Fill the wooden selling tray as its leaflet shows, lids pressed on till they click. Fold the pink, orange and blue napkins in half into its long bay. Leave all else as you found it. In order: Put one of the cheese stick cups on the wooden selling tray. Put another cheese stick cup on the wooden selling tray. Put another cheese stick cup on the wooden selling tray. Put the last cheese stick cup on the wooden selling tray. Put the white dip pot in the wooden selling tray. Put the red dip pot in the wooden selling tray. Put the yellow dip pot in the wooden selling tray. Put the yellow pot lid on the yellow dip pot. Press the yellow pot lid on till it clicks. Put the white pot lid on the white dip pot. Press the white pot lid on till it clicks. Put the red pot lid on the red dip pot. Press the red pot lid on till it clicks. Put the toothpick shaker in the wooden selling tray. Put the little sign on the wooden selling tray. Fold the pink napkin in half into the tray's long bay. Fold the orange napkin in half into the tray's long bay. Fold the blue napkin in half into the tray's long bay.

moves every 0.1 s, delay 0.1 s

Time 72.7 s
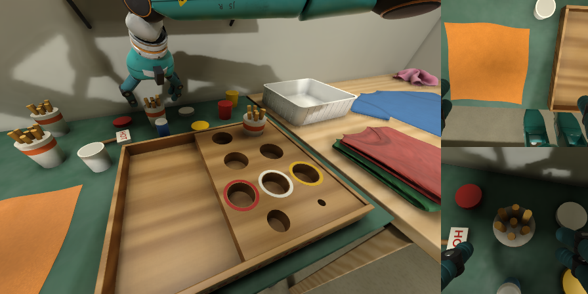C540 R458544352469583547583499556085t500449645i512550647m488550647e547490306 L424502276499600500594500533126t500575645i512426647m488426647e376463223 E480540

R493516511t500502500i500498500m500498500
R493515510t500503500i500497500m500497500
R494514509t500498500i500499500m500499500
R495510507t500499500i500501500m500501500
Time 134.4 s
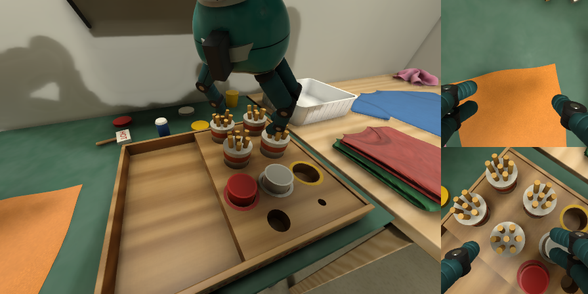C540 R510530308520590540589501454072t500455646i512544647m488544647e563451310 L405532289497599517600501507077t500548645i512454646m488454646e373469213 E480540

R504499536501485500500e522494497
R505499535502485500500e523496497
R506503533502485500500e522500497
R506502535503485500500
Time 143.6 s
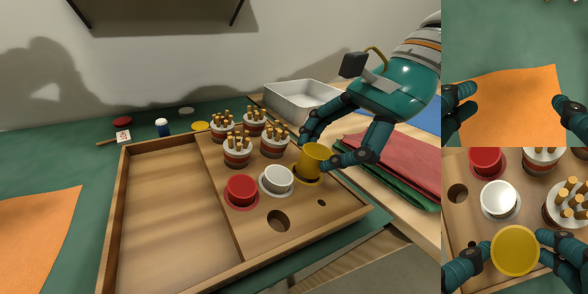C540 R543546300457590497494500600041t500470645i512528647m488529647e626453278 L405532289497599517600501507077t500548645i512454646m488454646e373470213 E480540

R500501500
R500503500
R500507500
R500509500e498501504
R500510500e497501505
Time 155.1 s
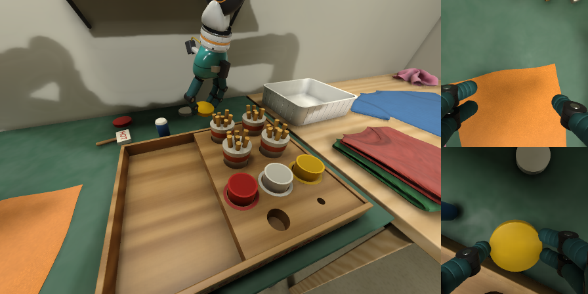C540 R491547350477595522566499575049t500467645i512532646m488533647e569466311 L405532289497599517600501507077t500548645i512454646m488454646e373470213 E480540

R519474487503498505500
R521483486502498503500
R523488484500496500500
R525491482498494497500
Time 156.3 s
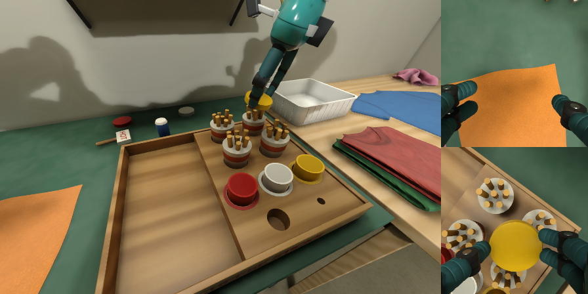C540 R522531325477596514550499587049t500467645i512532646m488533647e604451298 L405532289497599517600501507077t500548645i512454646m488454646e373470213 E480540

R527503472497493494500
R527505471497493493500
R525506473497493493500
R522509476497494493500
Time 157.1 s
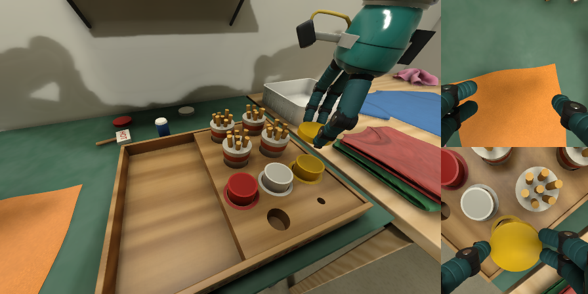C540 R542537304493600504533498595049t500467645i512532646m488533647e613449291 L405532289497599517600501507077t500548645i512454646m488454646e373470213 E480540

R502522495499500499500
R501514497500500499500
R500506499
hold
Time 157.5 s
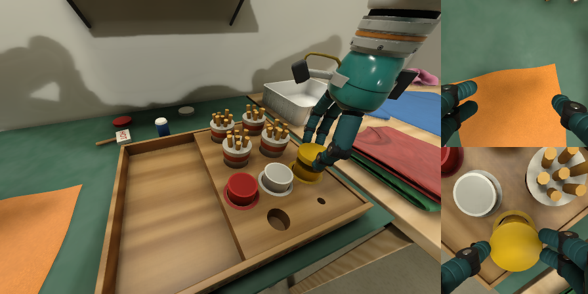C540 R543546301496600502532499595049t500467645i512532646m488533647e611454293 L405532289497599517600501507077t500548645i512454646m488454646e373469213 E480540

hold
R500501500e498497501
hold
R499502500
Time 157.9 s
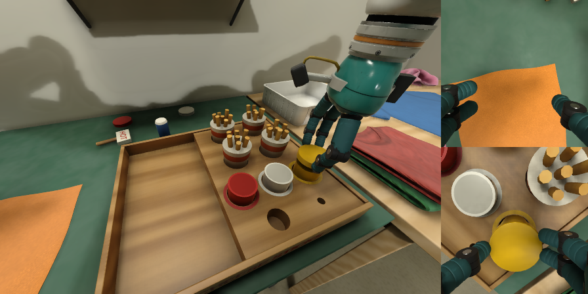C540 R543547301496600503532499595049t500467645i512532646m488533647e611453294 L405532289497599517600501507077t500548645i512454646m488454646e373470213 E480540

R499503500
R500505500
R500505500
R500505500
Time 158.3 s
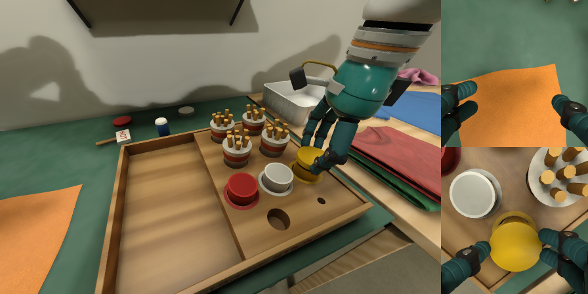C540 R543548301496600503532499595049t500467645i512532646m488533647e610454294 L405531289497599517600501507077t500548645i512454646m488454646e373469213 E480540

R500505500
R500505500
R500504500
R500503500
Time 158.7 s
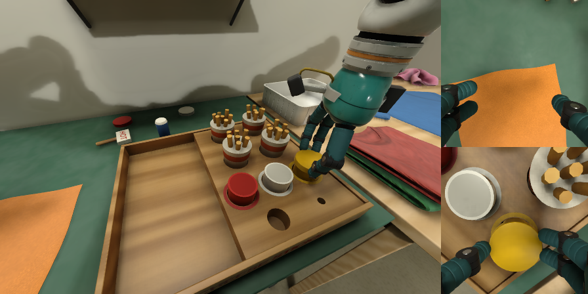C540 R543550301496600503532499595049t500467645i512532646m488533647e610455295 L405531289497599517600501507077t500548645i512454646m488454646e373469213 E480540

R500502500
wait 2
Rt500505499i500496499m500496499
Rt500500501i500499500m500499500
Rt500498500i500502500m500502500
Rt500497500i500503500m500503500
R500501500t500497499i500504500m500504500
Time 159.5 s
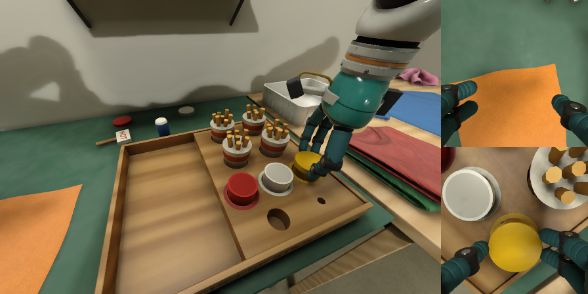C540 R543551301496600503532499595053t500464646i512534646m488535647e610456295 L405532289497599517600501507077t500548645i512454646m488454646e373469213 E480540

Rt500494500i500506500m500506500
Rm500504500
Rt500497500
hold
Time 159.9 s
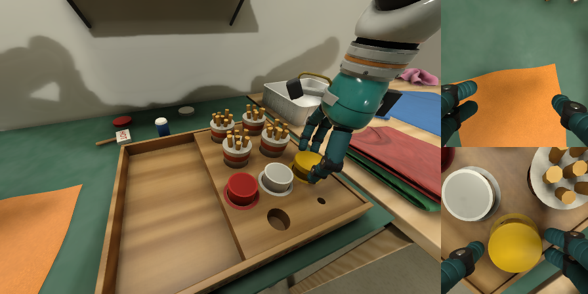C540 R543551301496600503532499595063t500459645i512539646m488540647e609456295 L405531289497599517600501507077t500548645i512454646m488454646e373469213 E480540

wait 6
R500500499
hold
R500500500
hold
hold
R500498500
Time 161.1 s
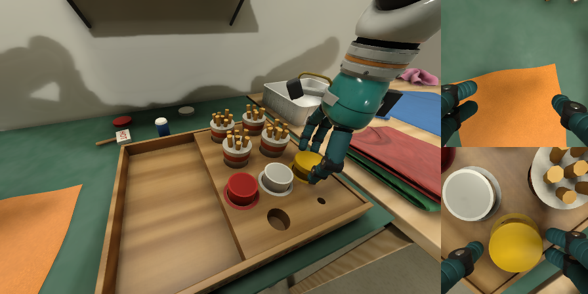C540 R542551301496600503532499595063t500459645i512540646m488540647e609456295 L405531289497599517600501507077t500548645i512454646m488454646e373469213 E480540

R500496500499500499500
R500494500499500498500
R499492500499500498500
R499491500499500498500
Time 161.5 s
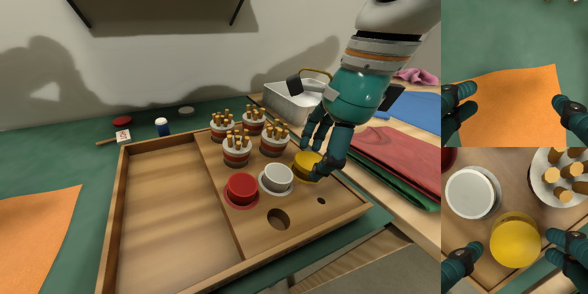C540 R543549301498600502532499595063t500459645i512540646m488540647e609455295 L405532289497599517600501507077t500548645i512454646m488454646e373469213 E480540

R500491500499500498500
R500493500
R500495500500500499500
hold
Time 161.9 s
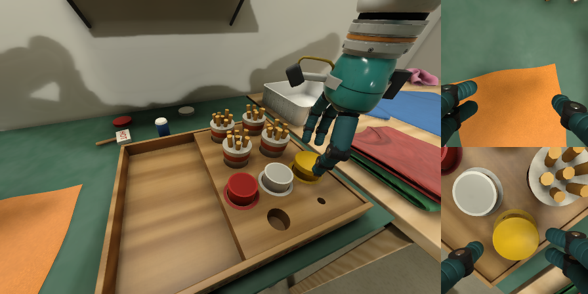C540 R543546301500600501532499595063t500459645i512540646m488540647e609453295 L405532289497599517600501507077t500548645i512454646m488454646e373469213 E480540

hold
Rt500504500i500496500m500496500
Rt500505500i500495500m500495500
Rt500505500m500495500
Rt500505500i500495500m500495500
Rt500505500i500495500m500495500
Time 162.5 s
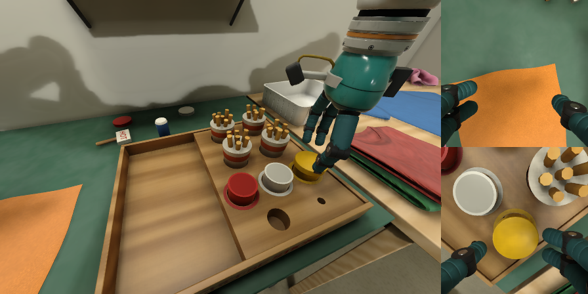C540 R542545301500600501532499595055t500464645i512536646m488535647e608453295 L405532289497599517600501507077t500548645i512454646m488454646e373469213 E480540

Rt500505500i500495500m500495500
Rt500505500i500495500m500495500
Rt500505500i500495500m500495500
Rt500505500i500495500m500495500
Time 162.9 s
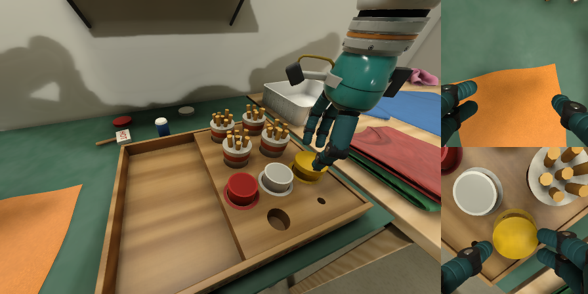C540 R542546301500600501532499595043t500469645i512530646m488530647e608453295 L405532289497599517600501507077t500548645i512454646m488454646e373469213 E480540

Rt500505500i500495500m500495500
Rt500505500i500495500m500495500
Rt500505500i500495500m500495500
Rt500505500i500495500m500495500
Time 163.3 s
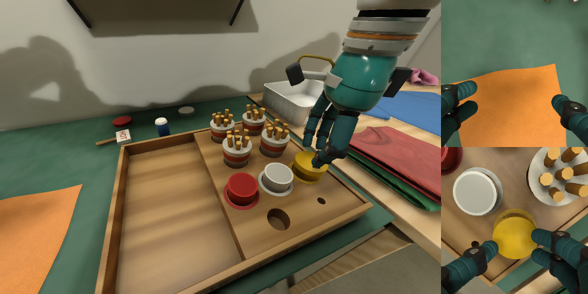C540 R542546301500600501532499595030t500476645i512524646m488524647e608453295 L405532289497599517600501507077t500548645i512454646m488454646e373469213 E480540

Rt500505500i500495500m500495500
Rt500505500i500495500m500495500
Rt500505500i500495500m500495500
Rt500505500i500495500m500495500
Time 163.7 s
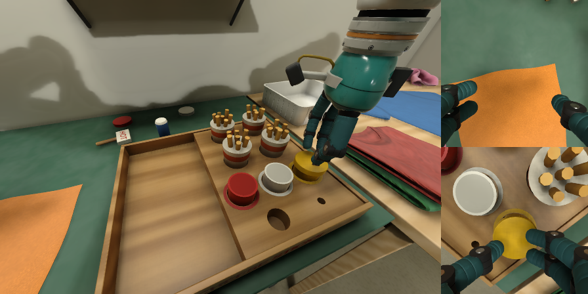C540 R542546301500600501532499595020t500481645i512519646m488519647e608453295 L405532289497599517600501507077t500548645i512454646m488454646e373469213 E480540

Rt500505500i500495500m500495500
Rt500505500i500495500m500495500
Rt500505500i500495500m500495500
Rt500505500i500495500m500495500
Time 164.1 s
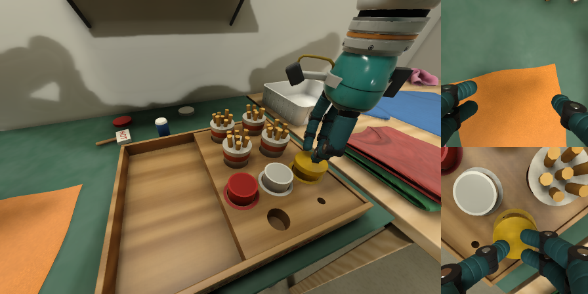C540 R542546301500600501532499595008t500488645i512513647m488513647e608453295 L405532289497599517600501507077t500548645i512454646m488454646e373469213 E480540

Rt500505500i500495500m500495500
Rt500505500i500495500m500495500
Rt500504500i500495500m500495500
Rt500502499i500498499m500497499
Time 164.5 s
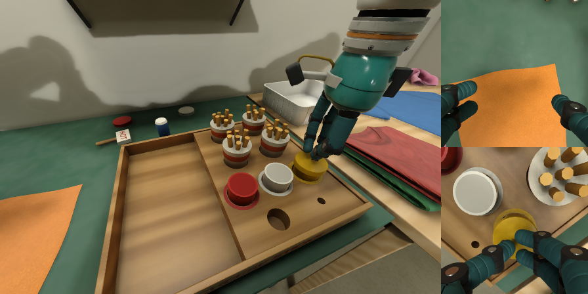C540 R542546301500600501532499595000t500493645i512507647m488507647e608453295 L405532289497599517600501507077t500548645i512454646m488454646e373469213 E480540

Rt500512494i500490496m500490496
Rt500523486i500482490m500482490
Rt500529480i500476487m500476486
Rt500522486i500482490m500482490
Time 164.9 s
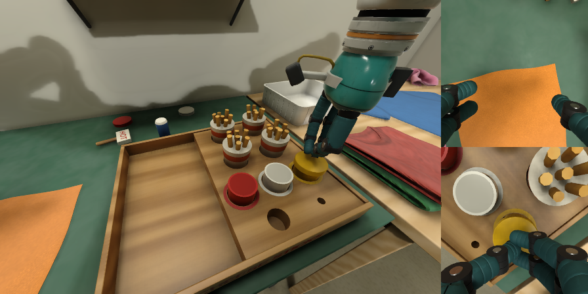C540 R542546301500600501532499595000t500500642i512502645m488502645e608453295 L405532289497599517600501507077t500548645i512454646m488454646e373469213 E480540

Rt500514491i500488494m500488494
R500501500t500506496i500495497m500494497
R500502500t500500499i500499500m500499500
R500503500t500495502i500504502m500503502
R500504500m500503501
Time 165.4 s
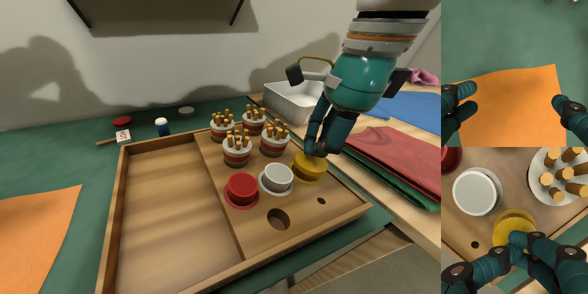C540 R542546301500600501532499595000t500500642i512502645m488502645e608453295 L405532289497599517600501507077t500548645i512454646m488454646e373469213 E480540

R500505500t500496501
R500506500
R500506500m500502501
R500506500i500503501
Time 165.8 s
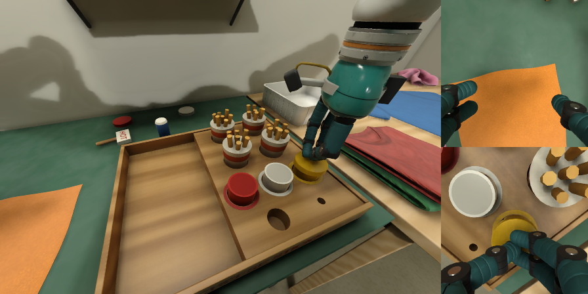C540 R542548301500600501532499595000t500497642i512504646m488503645e608455296 L405532289497599517600501507077t500548645i512454646m488454646e373469213 E480540

R500505500m500503501
R500507499
Rt500497501
R501507499
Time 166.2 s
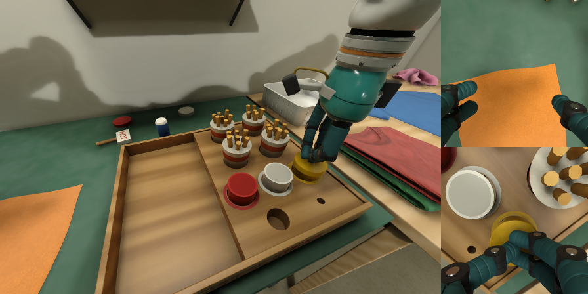C540 R542549301500600501532499595000t500497642i512503645m488503644e608455296 L405532289497599517600501507077t500548645i512454646m488454646e373470213 E480540

Rm500504502
hold
Rt500508495i500496498m500496498
Rt500519488i500487493m500487493
Rt500525483i500481489m500481489
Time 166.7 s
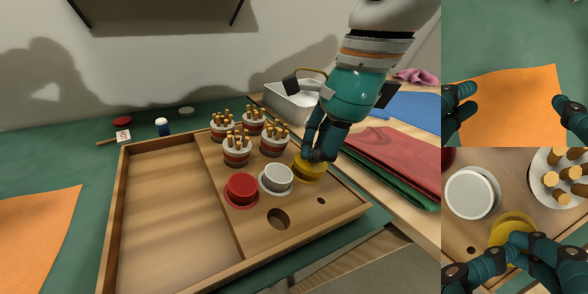C540 R542549302500600501532499595000t500498641i512502644m488502643e608455296 L405532289497599517600501507077t500548645i512454646m488454646e373470213 E480540

R500506498t500523485i500482490m500482490
R500507498
R500507498t500521486i500483491m500483491
R500508497
R501509497t500521486
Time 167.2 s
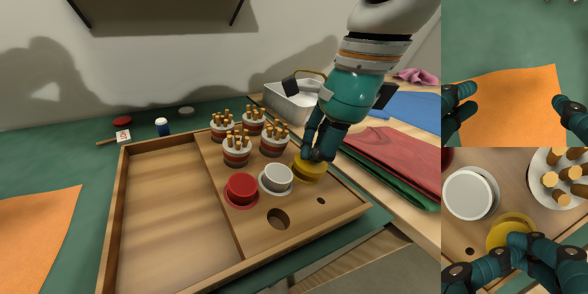C540 R542550302500600501532499595000t500502640i512500642m488500642e607456297 L405532289497599517600501507077t500548645i512454646m488454646e373470213 E480540

Rt500521486i500482491m500482491
hold
hold
R500509497
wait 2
R500507497
R501504497
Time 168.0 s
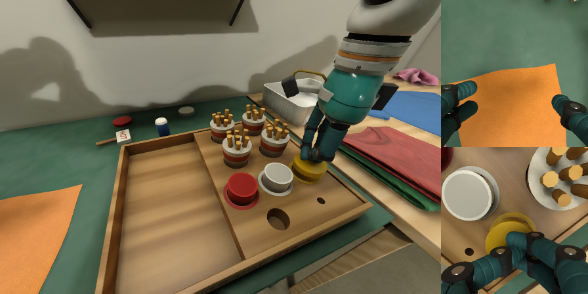C540 R542550302500600502532498595000t500502640i512500642m488500642e607456297 L405532289497599517600501507077t500548645i512454646m488454646e373470213 E480540

R501501497
R501496498
R500492499
R500490500t500521485
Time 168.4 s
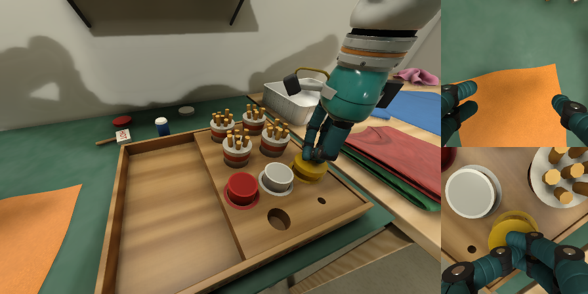C540 R543548301500600501532499595000t500502641i512500643m488499643e608455296 L405531289497599517600501507077t500548645i512454646m488454646e373469213 E480540

R500492500
R500495500
R500498500
Rt500519487i500484491m500484491
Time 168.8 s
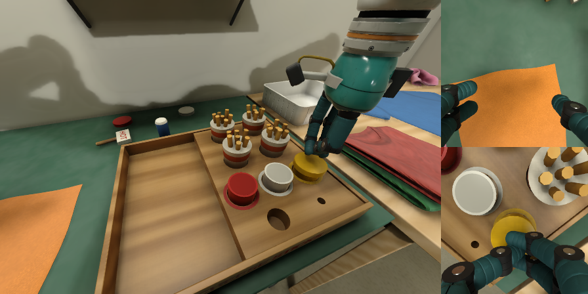C540 R543545301500600501532499595000t500502641i512500643m488499643e609453295 L405531289497599517600502507077t500548645i512454646m488454646e373469213 E480540

R500500500t500514491i500489494m500489494
Rt500508495i500494497m500494497
Rt500505497i500497499m500497499
Rt500493501i500507502m500507502
Rt500472504i500527504m500527504
Rt500463504i500535504m500535504
Rt500461503i500537502m500537502
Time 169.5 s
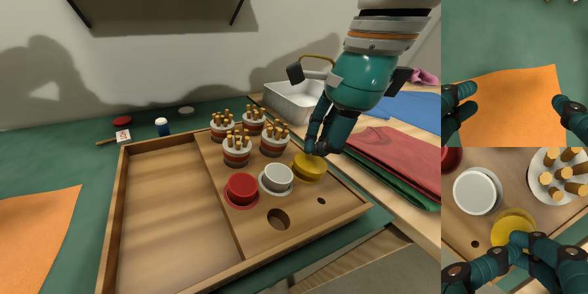C540 R543545301500600501532499595008t500488644i512513647m488513647e609453295 L405531289497599517600501507077t500548645i512454646m488454646e373469213 E480540

Rt500475500
Rt500488500i500511499
Rt500496500i500504499m500504499
hold
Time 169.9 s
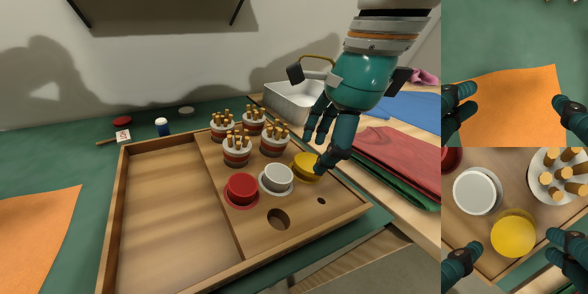C540 R543545301500600501532499595067t500458645i512541648m488541647e609453295 L405531289497599517600501507077t500548645i512454646m488454646e373469213 E480540

hold
R500502500i500499500
R500503500
R500505500t500501500i500499499m500499499
R499507500e496500503
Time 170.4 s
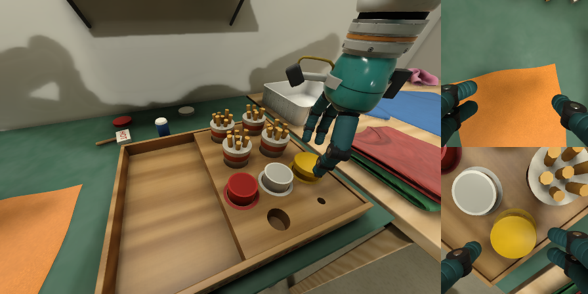C540 R543546301500600501532499595068t500457645i512542647m488542647e609454295 L405531289497599517600501507077t500548645i512454646m488454646e373469213 E480540

R499508499m500499500
R500508499
R500508499
R500508499
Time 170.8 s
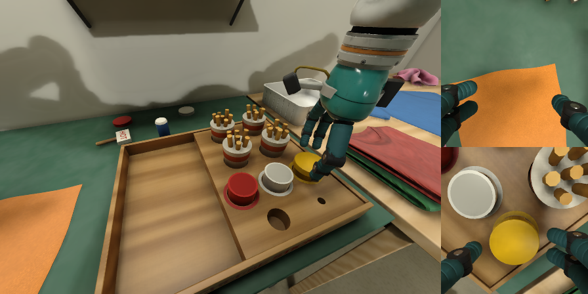C540 R542549301500600501532499595066t500458645i512541646m488541647e607455296 L405531289497599517600501507077t500548645i512454646m488454646e373469213 E480540

R500506499
R500504500
hold
hold
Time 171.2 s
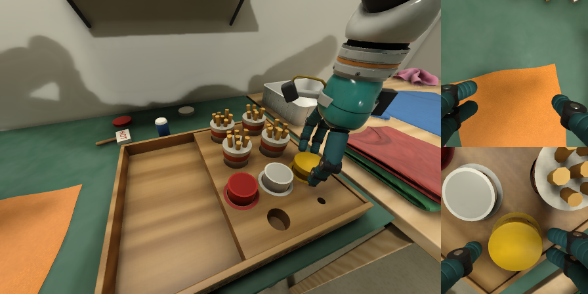C540 R542552301500600501532499595066t500458645i512541646m488541647e607456297 L405531289497599517600501507077t500548645i512454646m488454646e373469213 E480540

hold
Rt500505500i500495500m500495500
hold
Rt500505500i500495500m500495500
Rt500505500i500495500m500495500
Rt500505500i500495500m500495500
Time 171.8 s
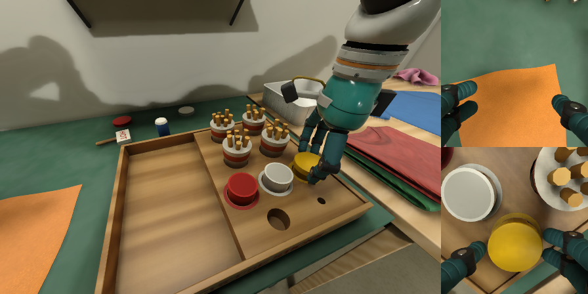C540 R542552301500600501532499595056t500463645i512536646m488536647e607456297 L405531289497599517600501507077t500548645i512454646m488454646e373469213 E480540

Rt500505500i500495500m500495500
Rt500501500i500495500m500495500
Rt500502500i500499500m500498500
Rt500505499i500497500m500496499
Rt500509498i500495499m500494498
Rt500510498i500494499m500493498
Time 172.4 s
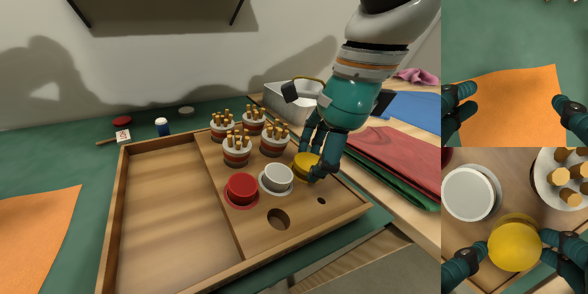C540 R542552301500600501532499595051t500465645i512533647m488533647e607456297 L405531289497599517600501507077t500548645i512454646m488454646e373469213 E480540

Rt500510498i500493499m500493499
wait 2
R500499500
hold
R500497500
R500496500
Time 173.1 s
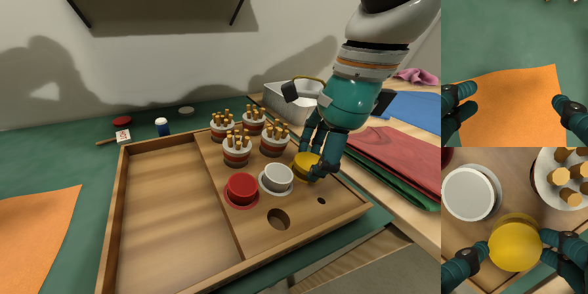C540 R542551301500600501532499595049t500466645i512533646m488533647e607456297 L405531289497599517600501507077t500548645i512454646m488454646e373469213 E480540

R500496500
R500496500
R500496500
hold
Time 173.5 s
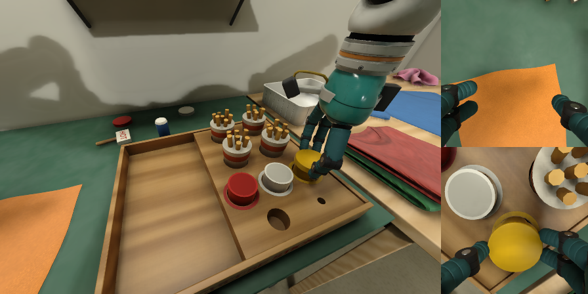C540 R542550301500600501532499595049t500466645i512533646m488533647e607455297 L405531289497599517600501507077t500548645i512454646m488454646e373469213 E480540

R500499500
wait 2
R500500500
R500501500
R500503500
R500504500
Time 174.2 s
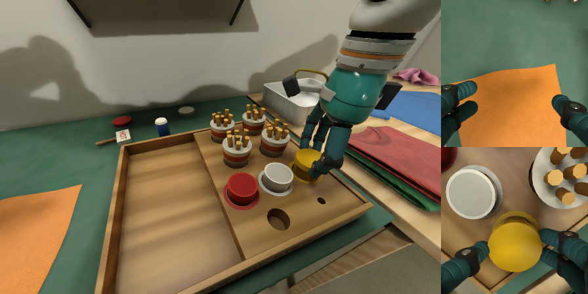C540 R542550301500600501532499595049t500466645i512533646m488533647e607455296 L405531289497599517600501507077t500548645i512454646m488454646e373469213 E480540

R500504500
R500504501
hold
R500501500
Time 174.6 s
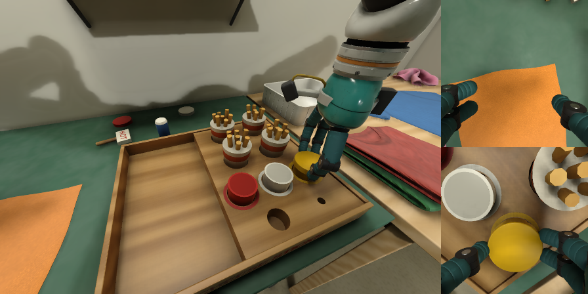C540 R542552301500600501532499595049t500466645i512533646m488533647e607456297 L405531289497599517600501507077t500548645i512454646m488454646e373469213 E480540

R500501500
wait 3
Rt500505499i500497499m500496499
Rt500500499i500499500m500499500
Rt500498500i500502500m500502500
Rt500497500i500503500m500503500
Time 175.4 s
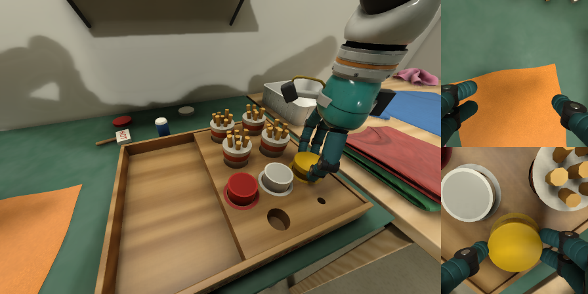C540 R542552301500600501532499595051t500465645i512533646m488533647e607456297 L405531289497599517600501507077t500548645i512454646m488454646e373469213 E480540

Rt500497500i500504500m500504500
Rt500494500i500507500m500507500
hold
hold
hold
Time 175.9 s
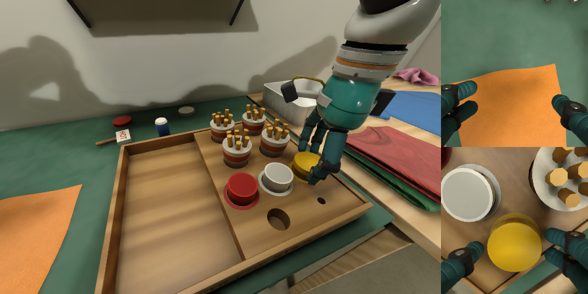C540 R542552301500600501532499595065t500459645i512540646m488540647e607456297 L405531289497599517600501507077t500548645i512454646m488454646e373469213 E480540

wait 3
R500496500i500501500 L500500501
R500490500t500498500i500503500m500502500 L501501503501501500500
R500481500 L503502505
R500473500t500496500i500504500m500504500 L503502506501502500500
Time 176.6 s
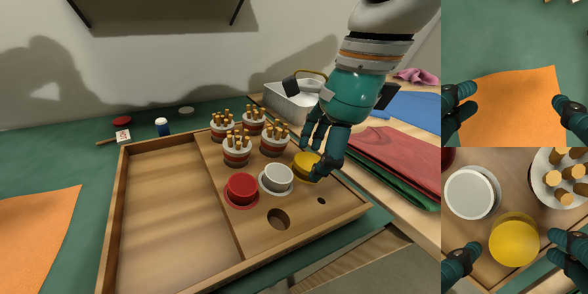C540 R542549301500600501532499595067t500457645i512542646m488542647e607455296 L405532290498598518600501507077t500548645i512454646m488454646e373470213 E480540

R499466504 L504502508502503500500
R497465508m500503500 L505503509502503500500
R494474511501505501500 L505503509502503500500
R492486512502510503500t500498500i500501500 L505503510502503500500
